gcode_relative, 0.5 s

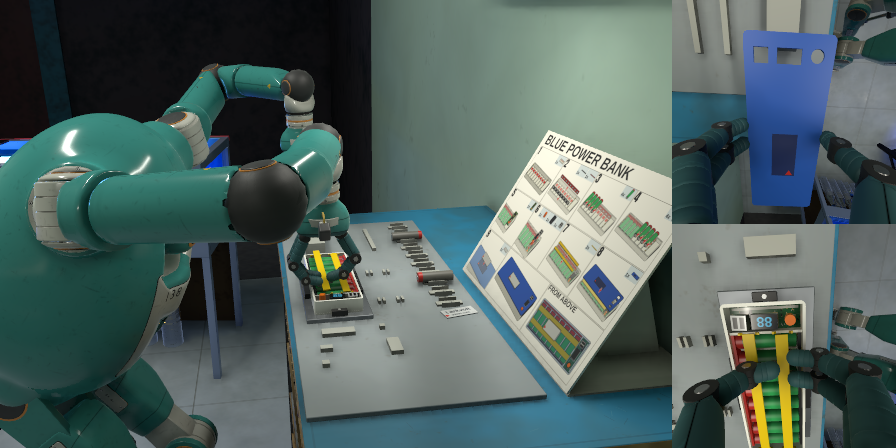R 413 -69 44, 0 0 -100, -98 -20 0, 6, tips 0 -13 129, 12 11 131, -12 11 130. L 328 356 89, 1 0 -100, -98 -19 -1, 76, tips 0 48 146, 12 -45 147, -12 -45 147. Base. Camera 512 -1047 481, -7 94 -32, 100 7 -2

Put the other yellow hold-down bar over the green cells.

T1 G91 G1 X0.2 Y-0.4 Z-3.9 A0.0 B0.0 C0.0 S0.0
T2 G91 G1 X0.0 Y0.0 Z0.0 A0.0 B0.0 C0.0 S61.5
